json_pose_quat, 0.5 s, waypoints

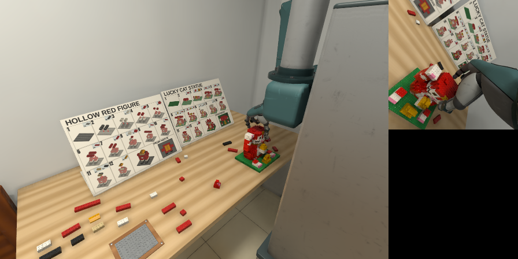R 245 385 150, 29 -3 -96, 6 100 -2, 49, tips 15 3 124, 15 90 125, 6 43 71. Base. Camera -429 40 533, 59 66 -47, 74 -68 -3
{"arm": {"position": [0.245, 0.385, 0.150], "rotation": [0.148, 0.030, 0.988, -0.013], "gripper": 0.049, "thumb": [0.015, 0.003, 0.124], "index": [0.015, 0.090, 0.125], "middle": [0.006, 0.043, 0.071]}, "base": [0.000, 0.000, 0.000]}

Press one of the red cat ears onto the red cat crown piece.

{"arm": {"position": [0.177, 0.384, 0.171], "rotation": [0.138, -0.029, 0.990, 0.000], "gripper": 0.018, "thumb": [0.015, 0.024, 0.124], "index": [0.015, 0.069, 0.125], "middle": [0.006, 0.044, 0.073]}}
